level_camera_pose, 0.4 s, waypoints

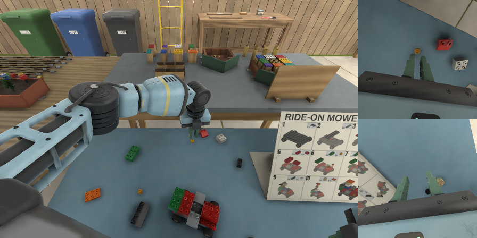R 345 436 46, 1 100 0, -37 0 -93, 41. L 62 506 444, 0 100 0, 99 0 14, 13. Base. Head 20 43. Camera 1298, 0 68 73, 100 0 0
R586609262501600500463500407041 L515627361500600500599500514013 B500500500 E500500

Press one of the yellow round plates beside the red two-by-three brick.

L515635361500600500599500514013
